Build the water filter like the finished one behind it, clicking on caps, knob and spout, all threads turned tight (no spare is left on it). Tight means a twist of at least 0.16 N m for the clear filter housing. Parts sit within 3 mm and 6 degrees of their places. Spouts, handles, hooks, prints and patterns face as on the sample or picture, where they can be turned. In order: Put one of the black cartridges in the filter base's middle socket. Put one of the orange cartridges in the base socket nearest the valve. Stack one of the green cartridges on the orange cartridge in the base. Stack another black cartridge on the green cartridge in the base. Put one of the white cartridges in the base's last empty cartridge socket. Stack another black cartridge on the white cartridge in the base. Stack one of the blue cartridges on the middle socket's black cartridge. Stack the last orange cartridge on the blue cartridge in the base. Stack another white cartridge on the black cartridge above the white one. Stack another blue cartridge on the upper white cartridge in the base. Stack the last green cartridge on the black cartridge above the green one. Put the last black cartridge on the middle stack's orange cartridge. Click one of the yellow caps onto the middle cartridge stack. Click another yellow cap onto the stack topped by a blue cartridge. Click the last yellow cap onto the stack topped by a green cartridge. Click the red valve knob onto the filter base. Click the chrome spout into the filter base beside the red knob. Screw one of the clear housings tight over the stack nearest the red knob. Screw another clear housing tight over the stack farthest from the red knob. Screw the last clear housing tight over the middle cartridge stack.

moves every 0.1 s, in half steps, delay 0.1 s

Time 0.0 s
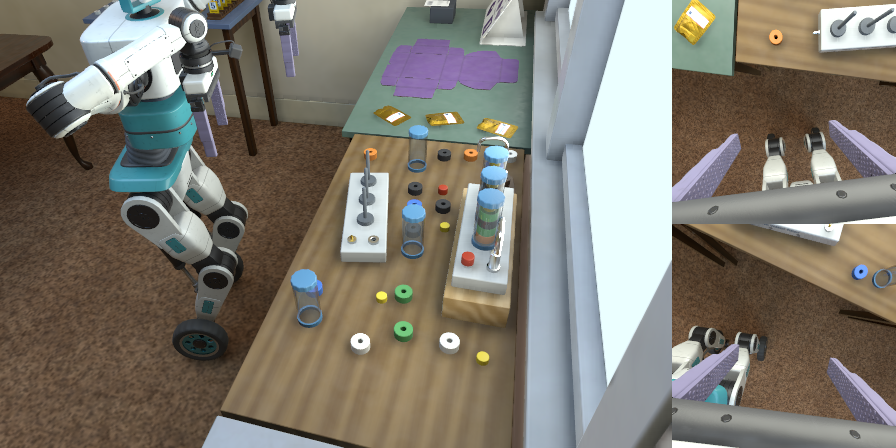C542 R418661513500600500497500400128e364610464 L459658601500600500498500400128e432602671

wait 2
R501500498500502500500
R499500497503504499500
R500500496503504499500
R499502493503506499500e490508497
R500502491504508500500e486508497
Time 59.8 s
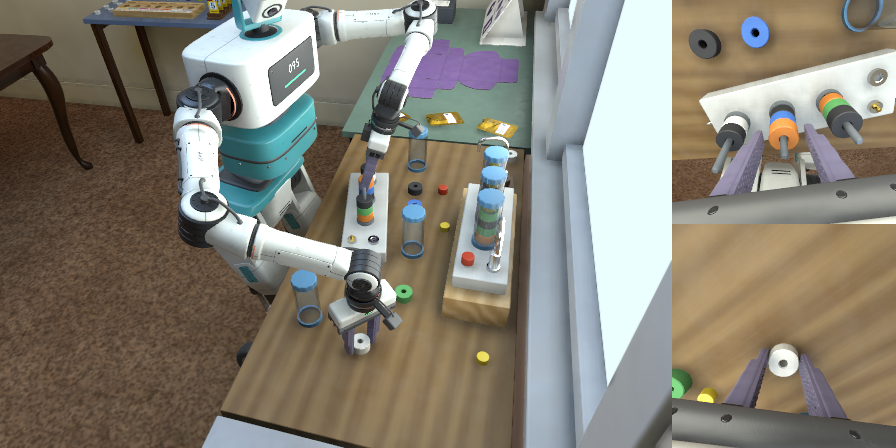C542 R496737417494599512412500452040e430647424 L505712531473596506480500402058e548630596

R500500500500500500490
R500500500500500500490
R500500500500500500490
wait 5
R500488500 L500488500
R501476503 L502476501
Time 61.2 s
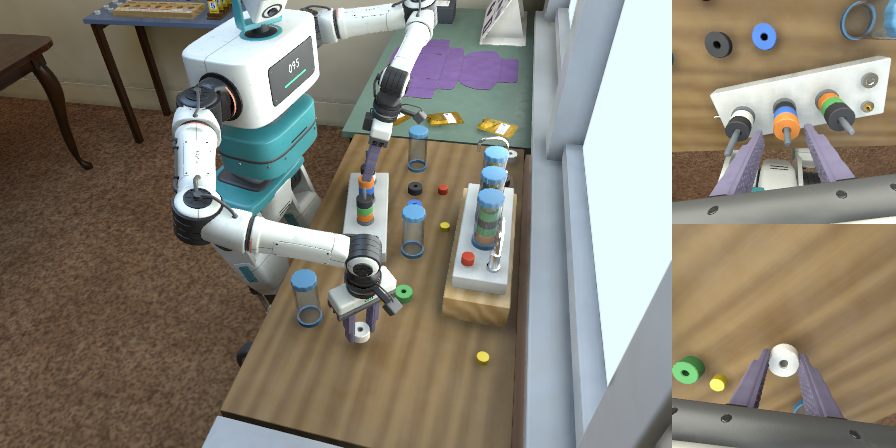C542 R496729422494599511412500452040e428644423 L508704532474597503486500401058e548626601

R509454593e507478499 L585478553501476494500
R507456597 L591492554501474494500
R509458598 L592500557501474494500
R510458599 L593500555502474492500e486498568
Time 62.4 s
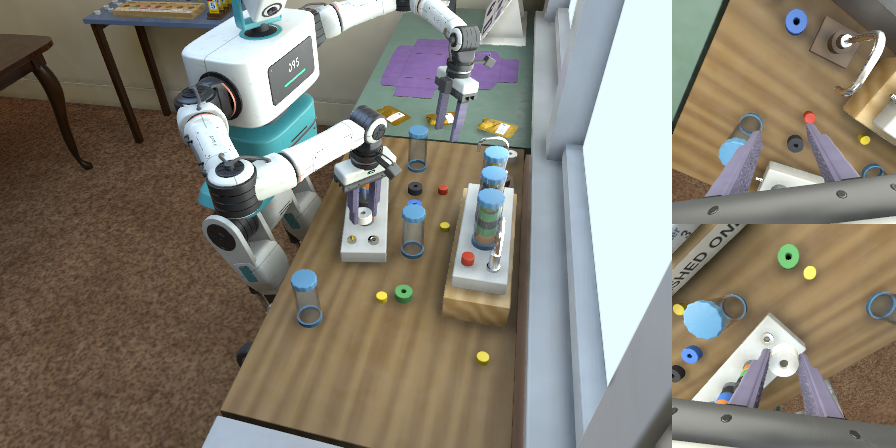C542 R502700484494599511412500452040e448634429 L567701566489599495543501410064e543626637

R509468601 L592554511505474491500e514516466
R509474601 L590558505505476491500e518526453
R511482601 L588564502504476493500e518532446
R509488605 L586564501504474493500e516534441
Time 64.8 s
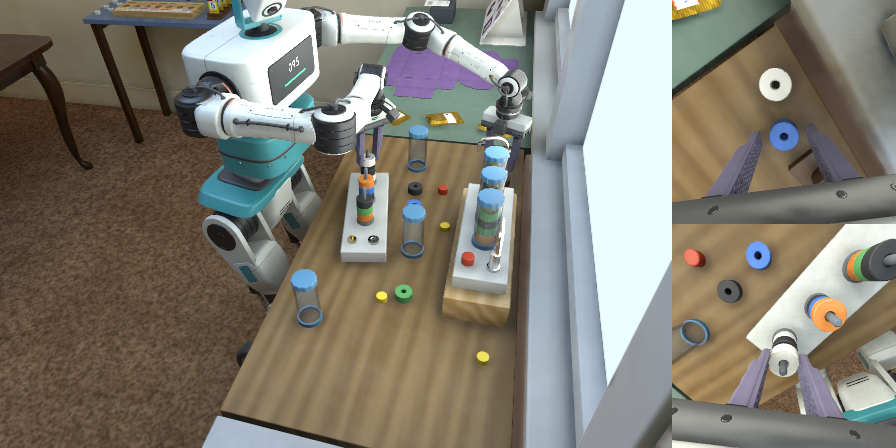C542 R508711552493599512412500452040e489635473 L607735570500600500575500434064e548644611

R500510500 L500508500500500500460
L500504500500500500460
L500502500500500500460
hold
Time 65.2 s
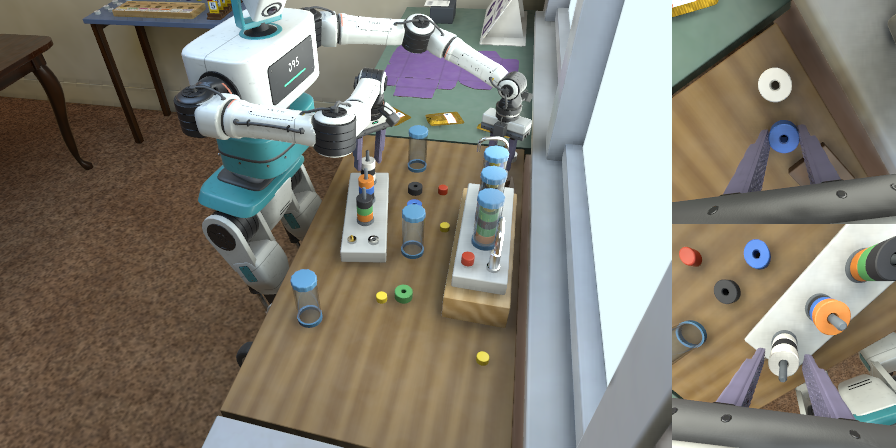C542 R508713552494599512412500452058e489637473 L607737570500600500575500434041e548645610

hold
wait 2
R500488500 L500492500
R500472500500498500500 L496478500
R500450496498494499500 L483458498
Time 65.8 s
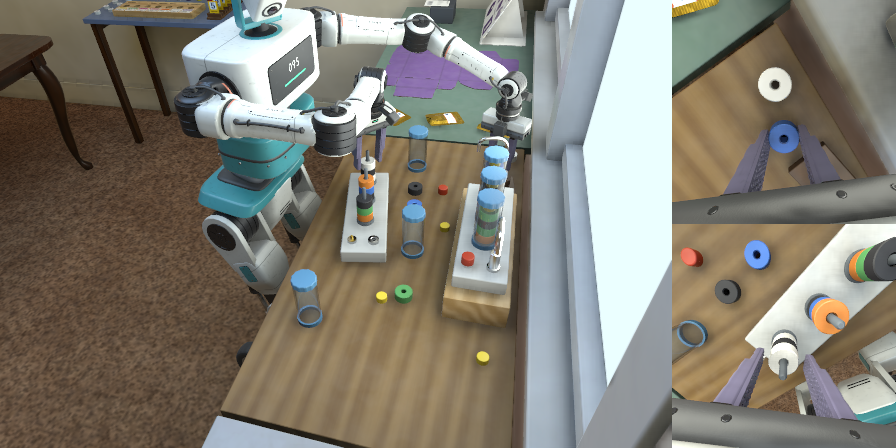C542 R508711552493599512412500452058e489636473 L607736570500600500575500434041e548644610

R499430486498490499506 L464446494
R497422460498486499500 L440440488
R498428433496484498500 L419442486
R496452411496484498500 L408446485
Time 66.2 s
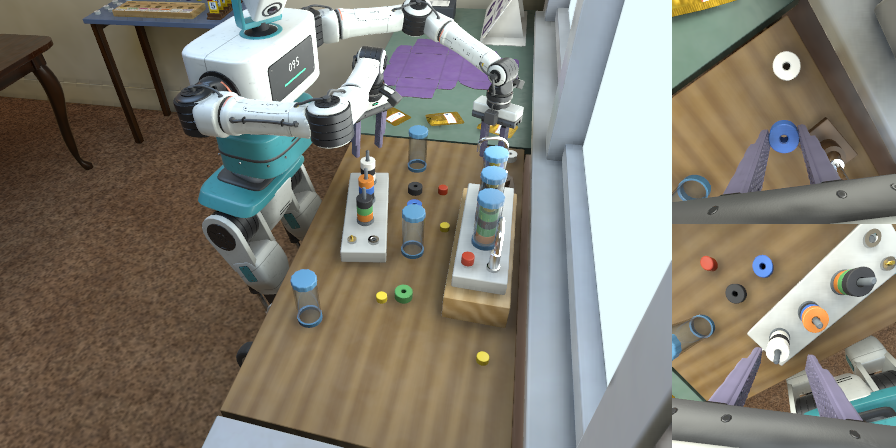C542 R507696546494599510417500445064e488629469 L597724568501600500575499434041e548636620

R494476397498482499500 L407448484
R494492390498482499500 L407450484e488462530
R495498388496484498500e444500427 L407450482e489466521
R496500389496484500500e442500435 L407450484
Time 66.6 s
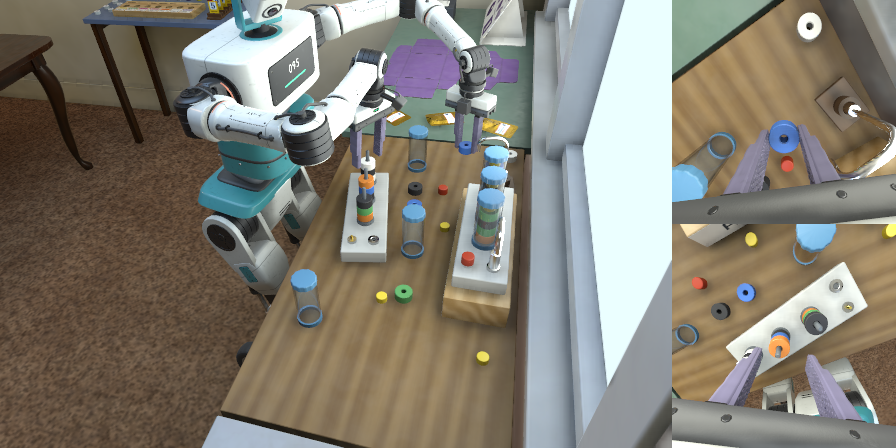C542 R506691523494600508425501434064e478627453 L577713565501600500575499434041e545628630

R496500389496482498500e437502439 L407450484
R496506389496482498500e432506441 L405452483
R499510388496484498500 L405454483
R505520394496484498500 L403458482
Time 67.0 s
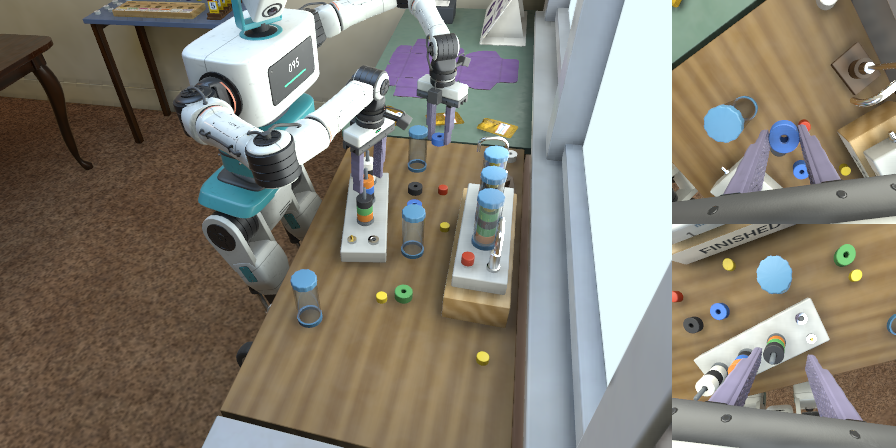C542 R506691499495600505434501425064e463627438 L556702561501600499575499434041e543622634

R512534397495482497500 L401466481
R522548405495482497500 L400474480
R530560411496484498500 L397482481
R534570421497484496500 L394490481e506476460
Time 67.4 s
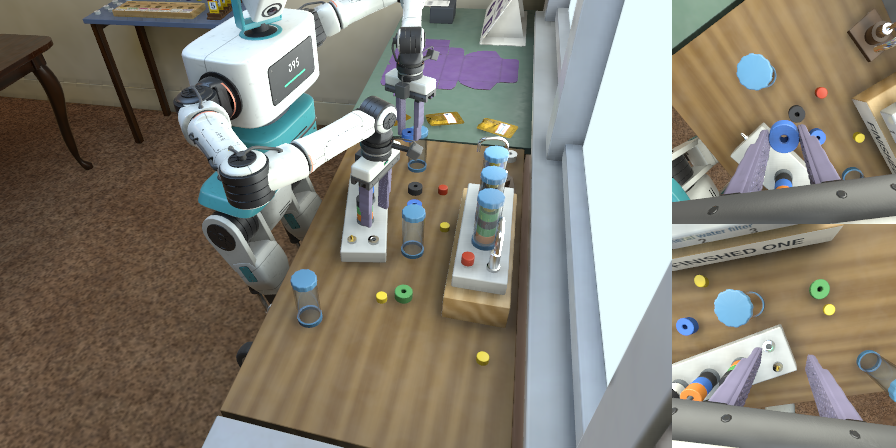C542 R509700477496600503444500417064e452632430 L535695557501600500575499434041e543618632

R535574426497482496500 L397498481e507476449
R537576427497482496500 L409504483e508482447
R538574430497484496500 L423506486
R533568438497486494500 L448508490
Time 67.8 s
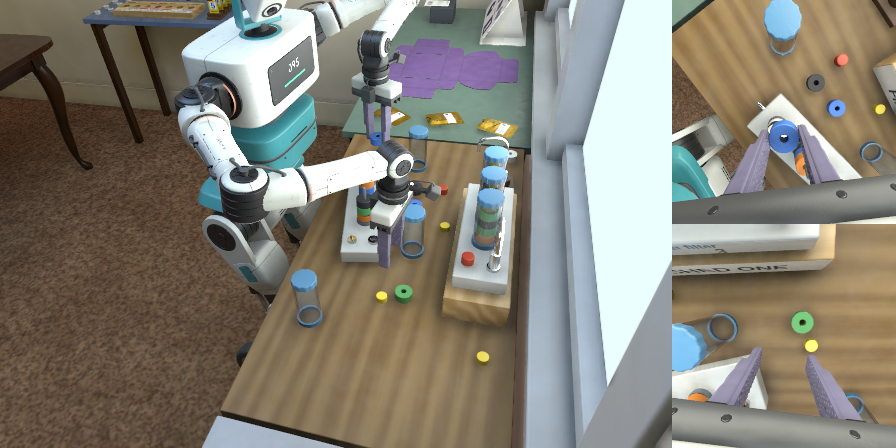C542 R517716460498600502455500411064e450639429 L514694553501600500575499434041e544613622

R528560452498488495500 L469510495
R519544469497490496500
R511528483 L498502499
R506512494498498499500 L500500500
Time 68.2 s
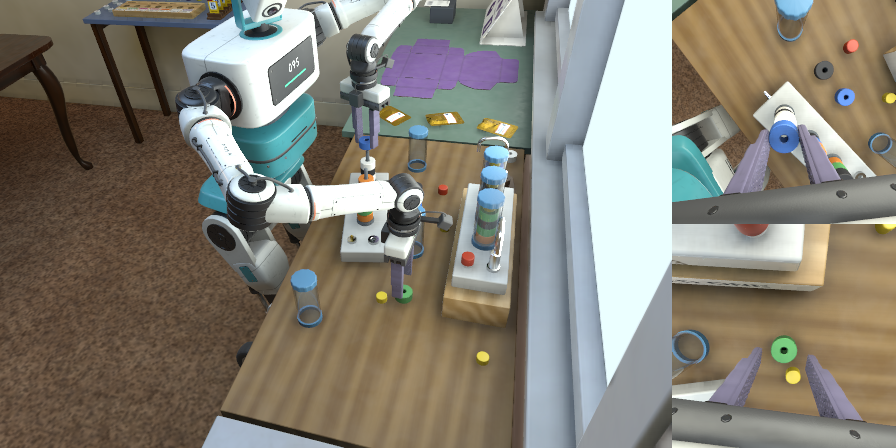C542 R522728450500600500463500407064e451645431 L508696552500600500575500434041e545612616

hold
hold
hold
R502504501 L501506498
R503510504 L502516496
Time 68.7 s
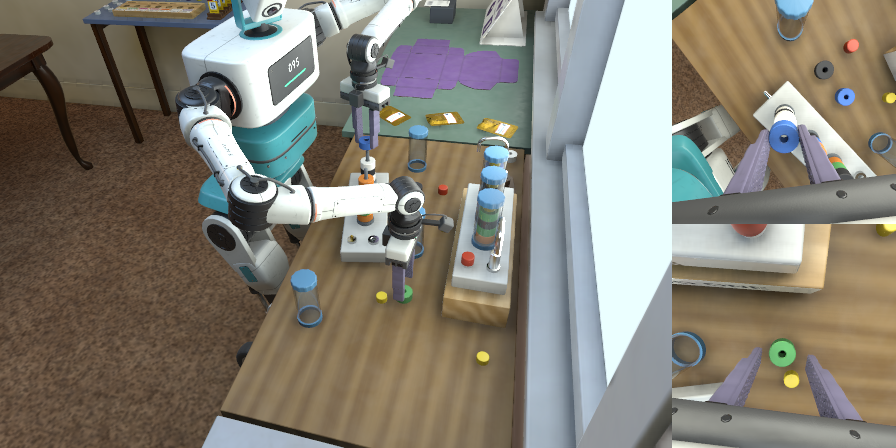C542 R522729450500600500463500407064e451645431 L508696552500600500575500434041e545612616

R503520504 L501528498
R501526503 L502538501
R500528500 L502540501
R500526500501500498460 L500536500500500500517
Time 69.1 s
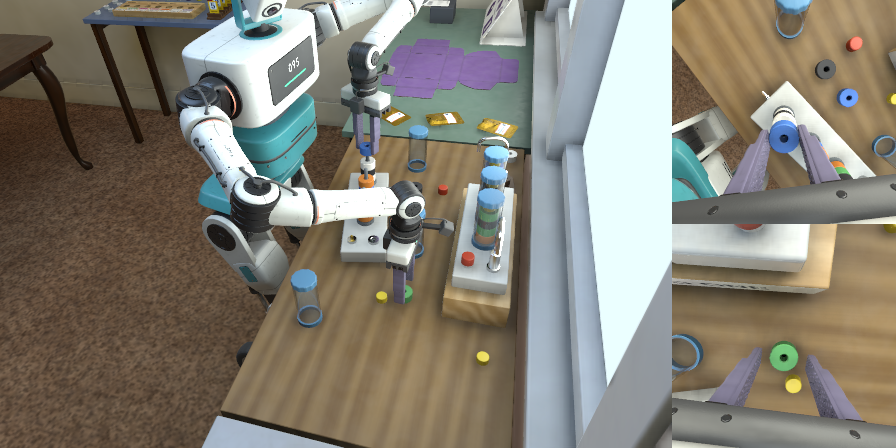C542 R523733451500600500463500407064e452647432 L508702552500600500575500434041e546615614

R500518500501500498460 L501522498
R500510500500500500460 L500510500
hold
R500500500500500500460
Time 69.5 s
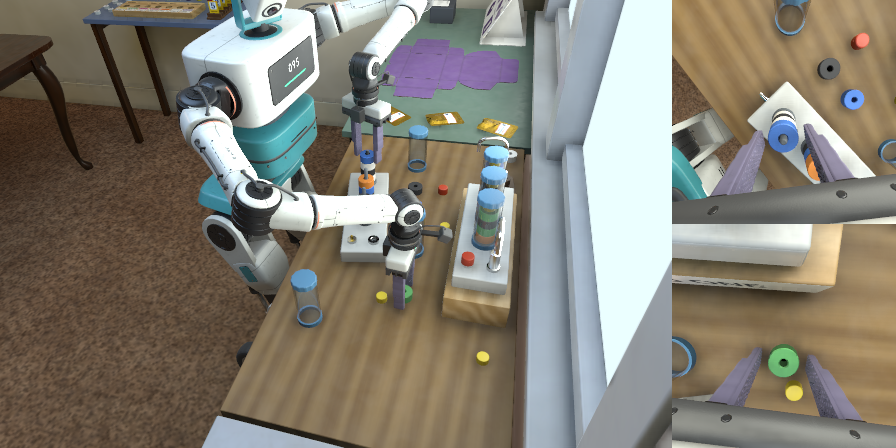C542 R523737451500600500463500407057e452649432 L508707552500600500575500434058e547619613

R500500500500500500460
hold
hold
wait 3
R500488500 L500490500
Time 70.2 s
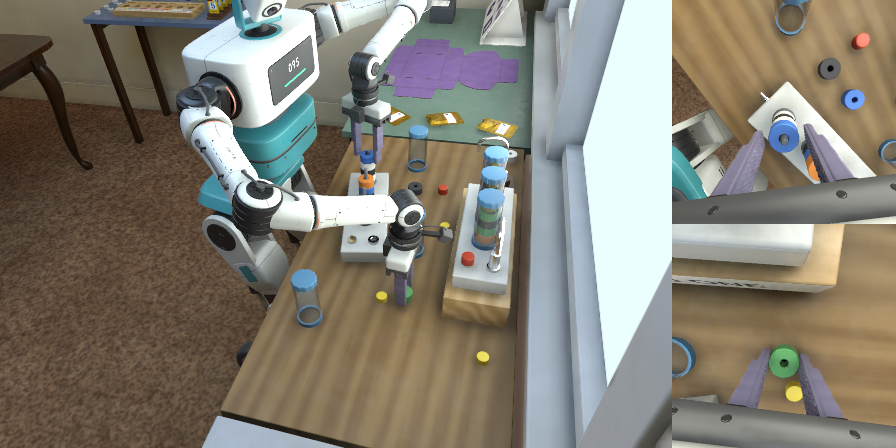C542 R523737451500600500463500407040e453649432 L508707552500600500575500434058e547619613

R498476504 L502478501
R495456513 L515466515e491478534
R491440529 L534464530500500500506e486480563
R485430549 L557486538
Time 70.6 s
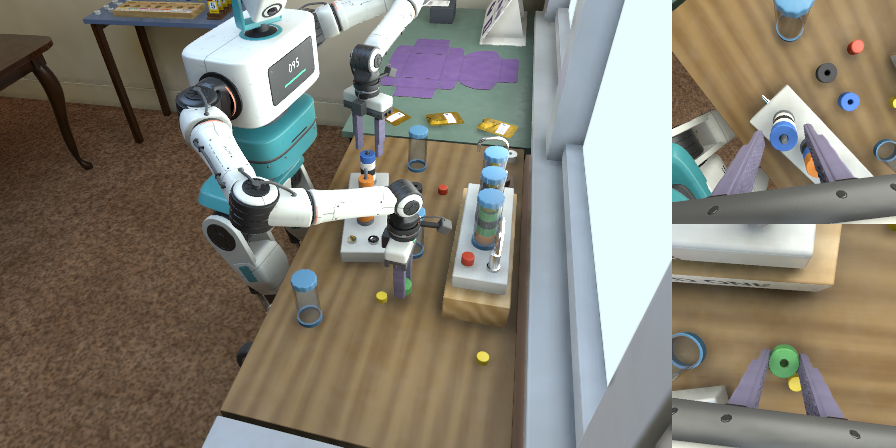C542 R522730453501600500463500407040e452647431 L510702554500600500575500434058e546616616

R480426566e502462496 L576518536
R476428574 L578550515
R474430577 L573568487
R474432577 L566576470
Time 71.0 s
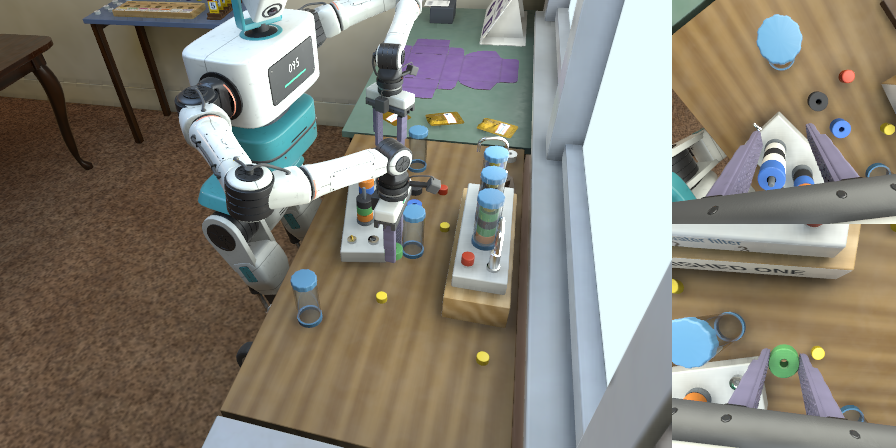C542 R517714467501600499463500407040e452639430 L526707559499600500575500434064e544620630

R476432578 L561578463
R474436582 L550572466e514530457
R474444586 L540562472
R471458591 L528544478
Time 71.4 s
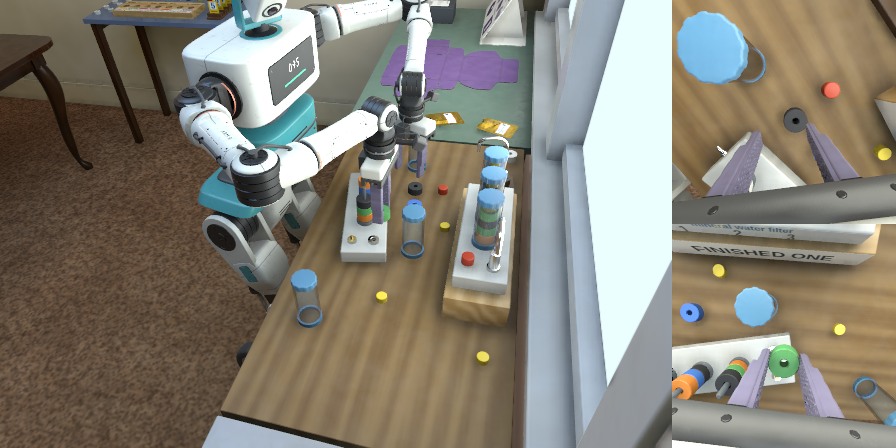C542 R512700485501600499463500407040e456633433 L538723552499600500575501434064e547628623

R469472595 L516528488
R471488587 L506512494
R476500574 L501504498
R484508551
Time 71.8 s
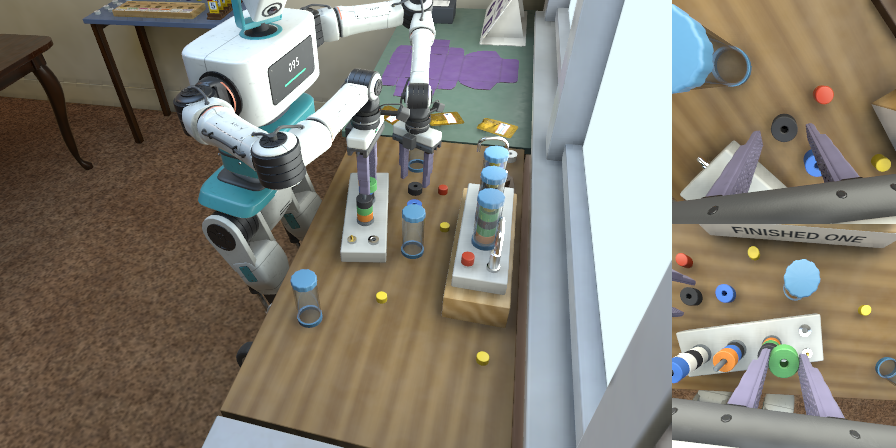C542 R505695504500600499463499407040e465629439 L541729550500600500575500434064e548631619

R492512527
R496508512
hold
hold
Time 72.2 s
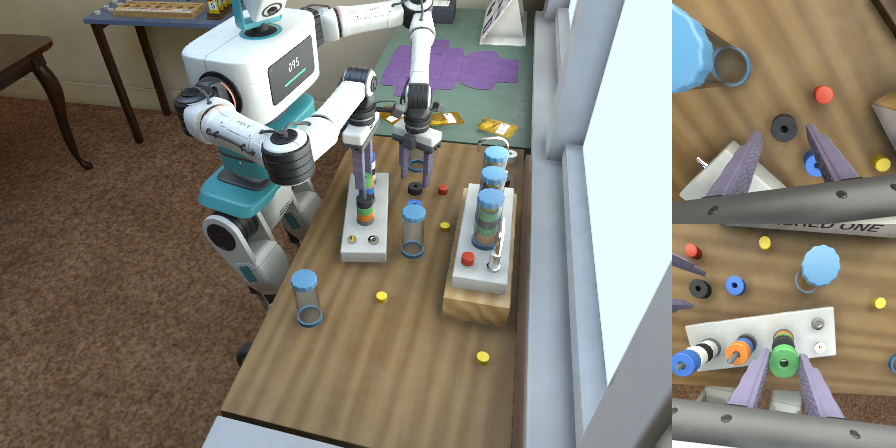C542 R504696510500600500463500407040e469630443 L541729550500600500575500434064e548632619

hold
R500506500 L500504500
R500516500 L502510501
R500530500 L502520501
R500538500 L502528501
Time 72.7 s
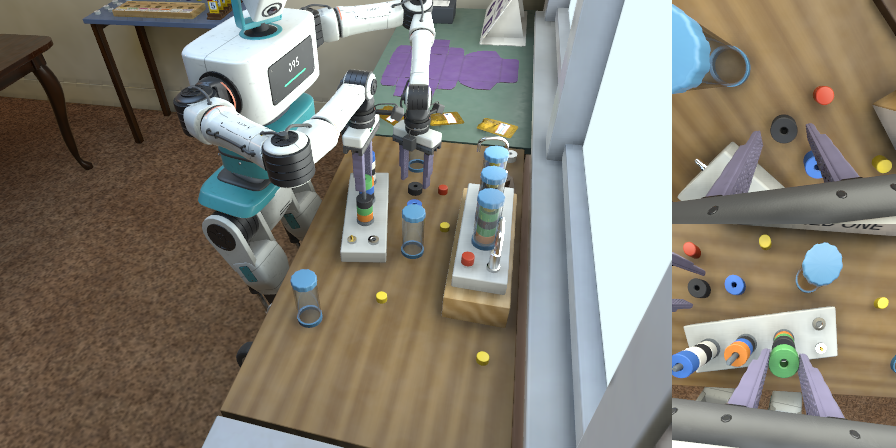C542 R504699510500600500463500407040e469631443 L542730550500600500575500434064e548632619

R500540500e499514497 L501530503
R500534500500500500518 L499526502500500500460
R500522500 L500518500500500500460
R500512500 L501510498500500500460
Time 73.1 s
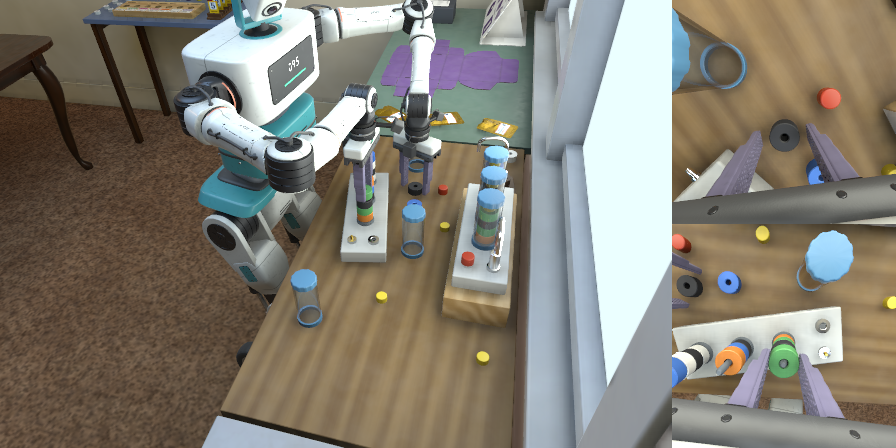C542 R504707510500600500463500407040e469634443 L542736551500600500575500434064e548635618

hold
L498500499500500500460
L500498500500500500460
hold
L500500500
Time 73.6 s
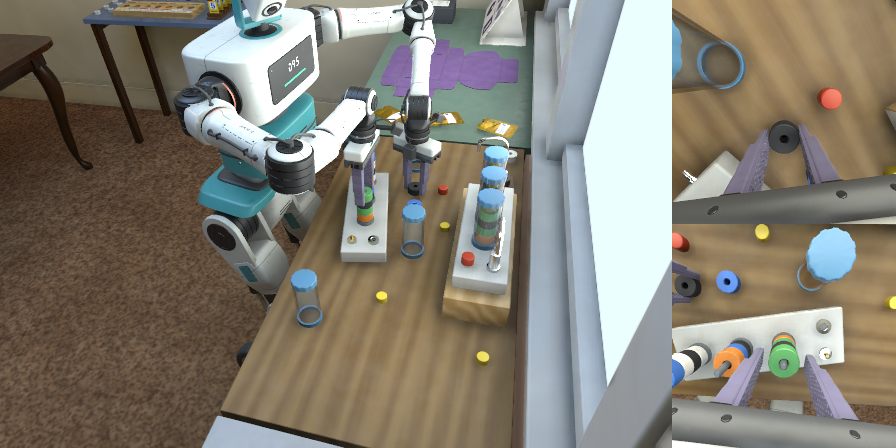C542 R503708510500600500463500407058e469635443 L542737550500600500575500434041e548636617

hold
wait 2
R500488500
R501474498 L500498500
R500452491 L500490500
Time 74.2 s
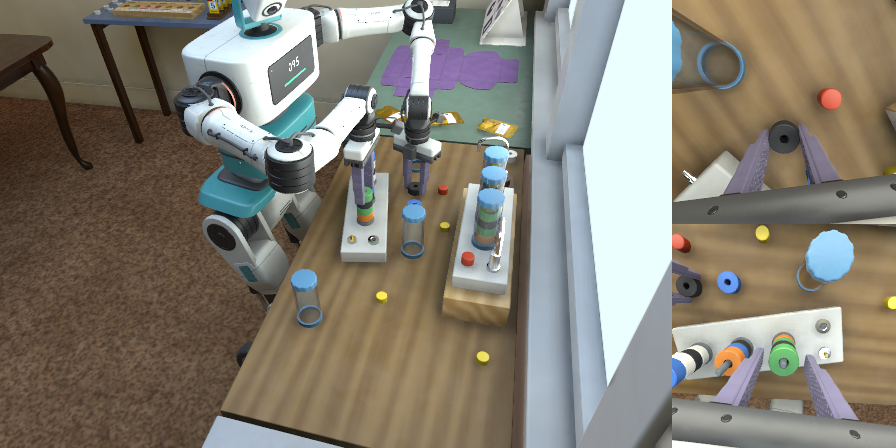C542 R504706510500600500463500407058e469635443 L542737550500600500575500434041e548636617

R502438476500500500492 L498478499
R506448442 L493458496
R509470412 L484442491
R509502398 L468428483e499460490
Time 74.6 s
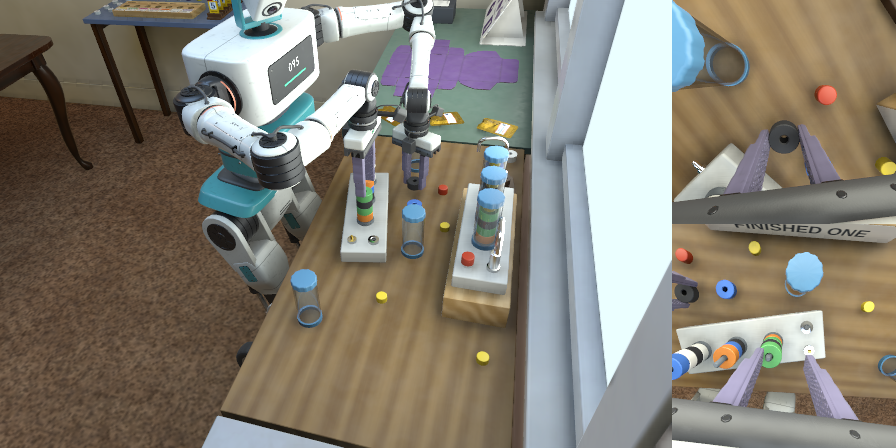C542 R505695501500600500463500407051e465629439 L541730550500600500575500434041e548633618

R509530398500500500500 L456420476e499456481
R508552405 L448418474e498456478
R510564410 L445418471e497458471
R508570413 L444422470e496458466
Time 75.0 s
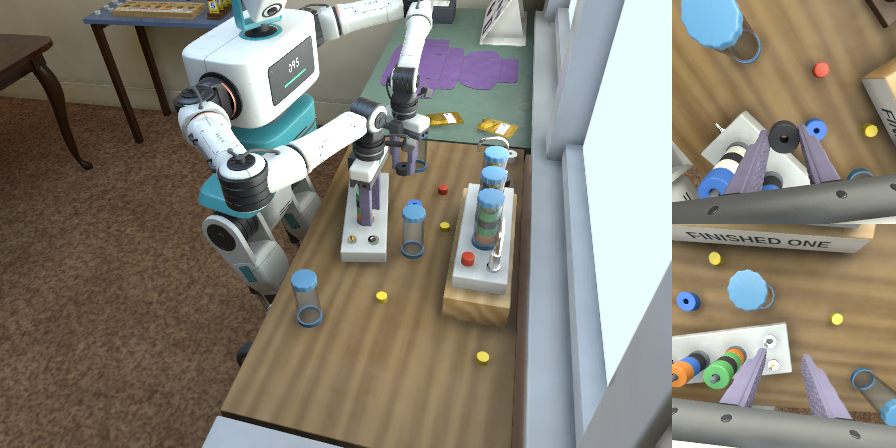C542 R507702479500600501463501407050e451633430 L531713545500600500575500434041e548624615

R509572416 L442426469e493456462
R508574418 L436434468
R507572420 L430446465
R506566430 L433470464
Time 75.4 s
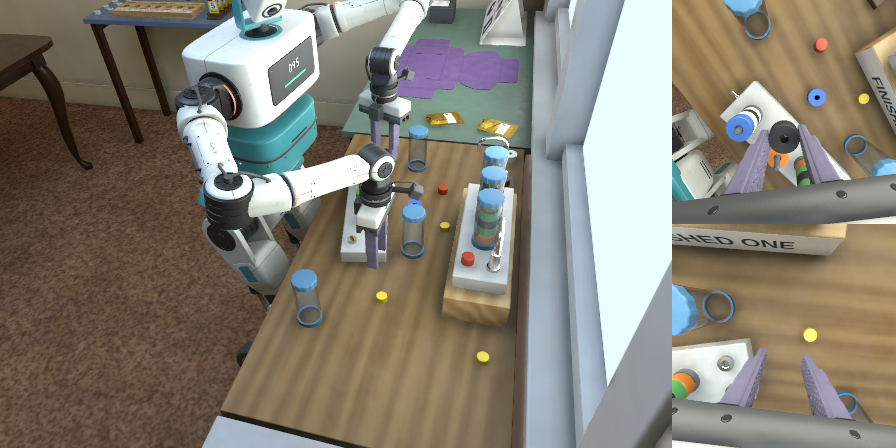C542 R508718461499600501463500407050e443640427 L517697537500600500575500434041e546615607

R506558442 L440492468
R505542462 L460506478
R502526479 L479512489
R502512492 L491508495
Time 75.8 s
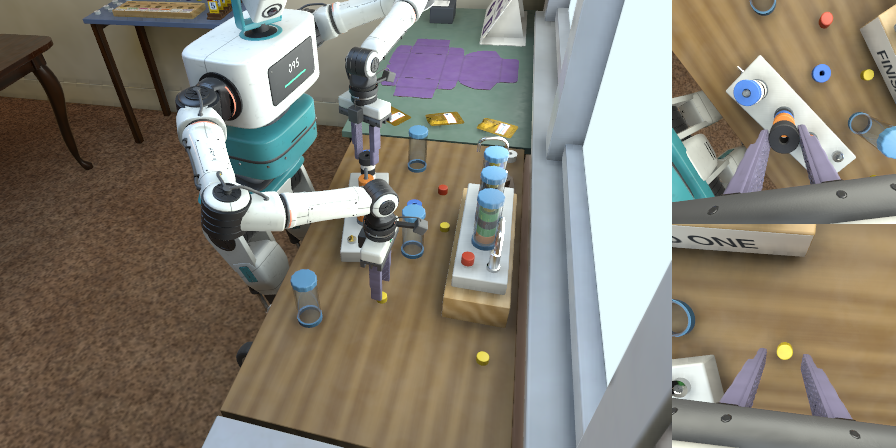C542 R509730450499600501463500407050e440645426 L506696531500600500575500434041e544612595

hold
hold
hold
hold
R501504503 L500508500
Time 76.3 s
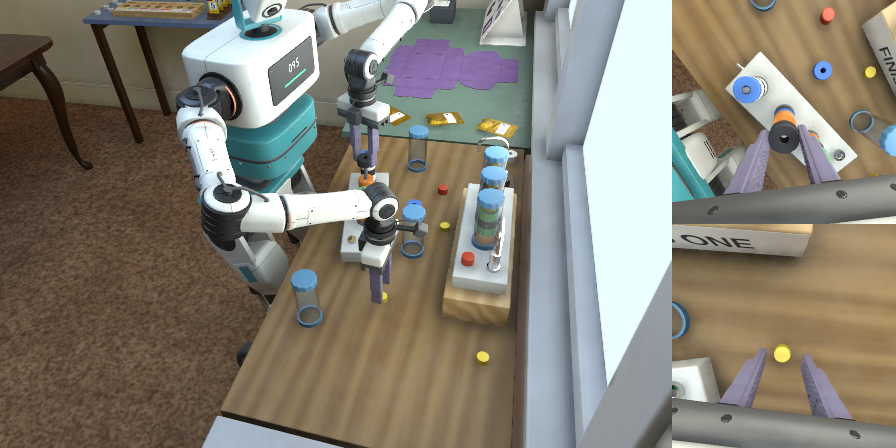C542 R510731449500600500463500407050e440645426 L505696531500600500575500434041e544612593

R501510503 L501516498
R501516503 L501528498
R501518503e502500501 L503538499
R499522502 L502540501
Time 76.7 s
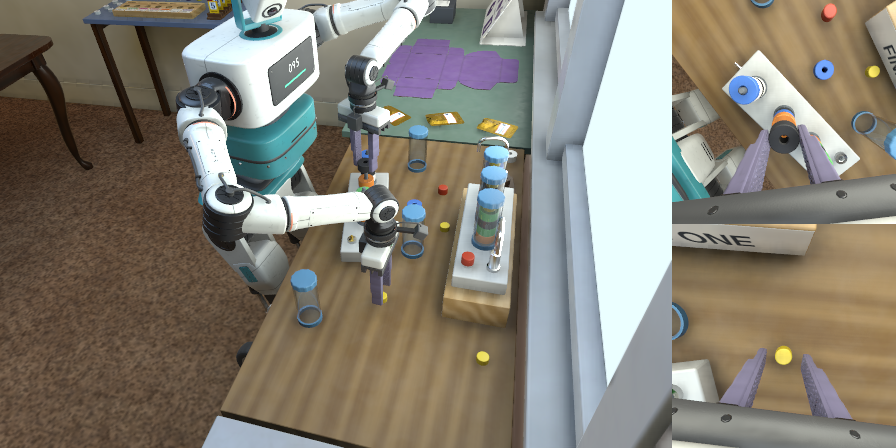C542 R510733450500600500463500407050e441646427 L506701531500600500575500434041e545614592

R500522500500500500460 L500534500500500500517
R500518500500500500460 L500522500
R500508500500500500460 L500512500
R500504500500500500460
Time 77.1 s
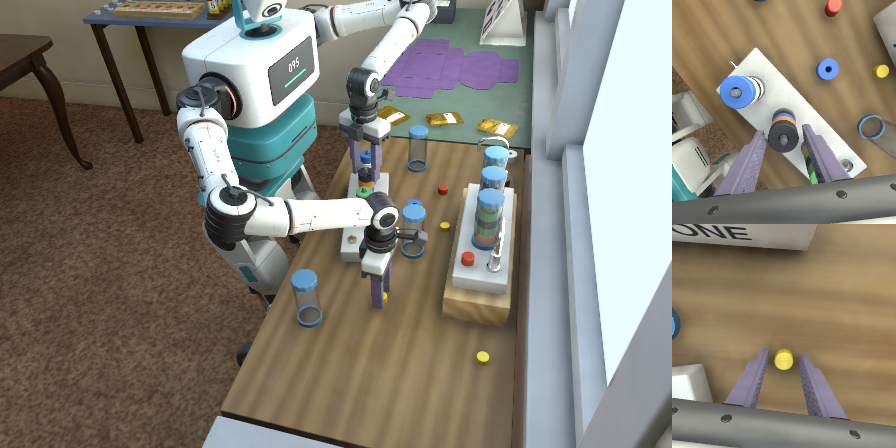C542 R510737450500600500463500407033e441647427 L506707531500600500575500434058e545618591

R500502500500500500475
hold
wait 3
L500490500
L502478501500502500500
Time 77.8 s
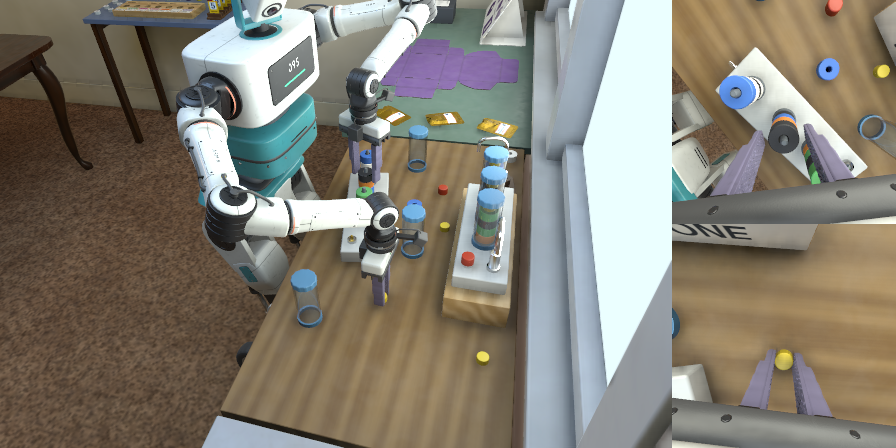C542 R510737450500600500463500407025e442647427 L506707531500600500575500434058e545619591

L517468502500510500500
L535464503500520500492
L558474506500528500500e503488540
L576490507500534500500
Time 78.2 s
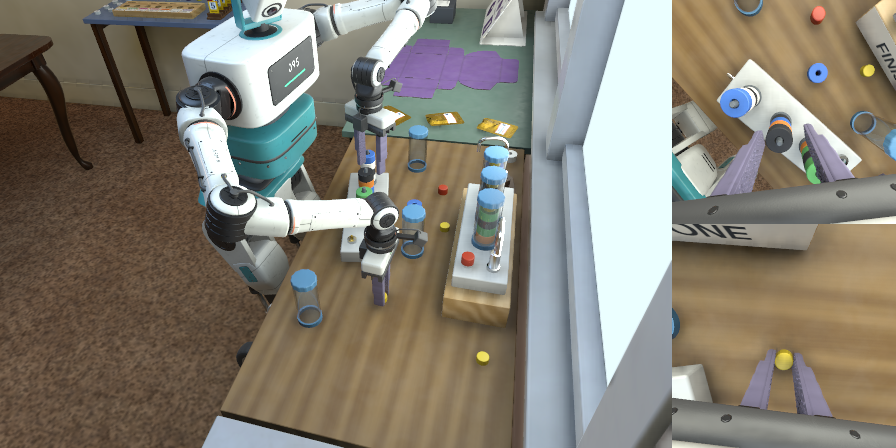C542 R510737450500600500463500407025e442647427 L511701532500600500568500426058e546616595

L581506501500536500500
R500500500 L580520491500536500500
R500492500 L574532476501536498500
R501478503 L568540466501536498500
